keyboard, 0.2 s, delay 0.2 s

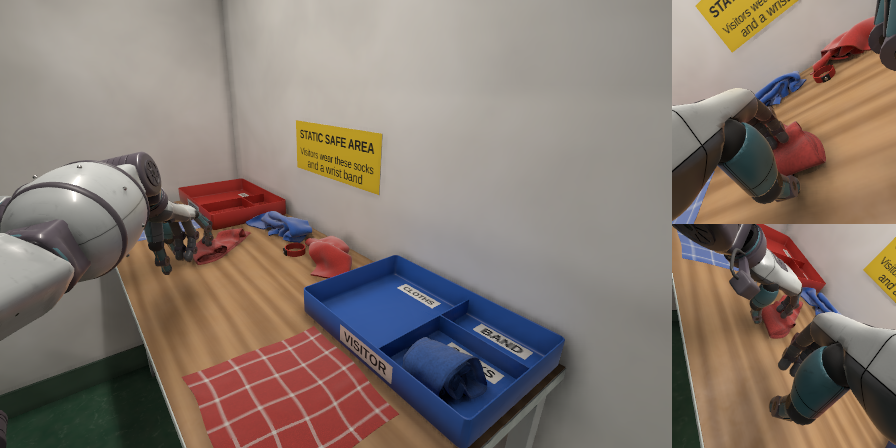R -369 381 755, 0 100 1, 17 -1 99, 42, tips 21 26 153, 30 89 155, 6 89 155. L -403 440 953, 20 96 18, -72 27 -64, 54, tips 21 -21 153, 30 -96 154, 6 -96 155. Base. Camera 477, 0 36 93, 100 -1 0

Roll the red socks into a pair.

L> f2
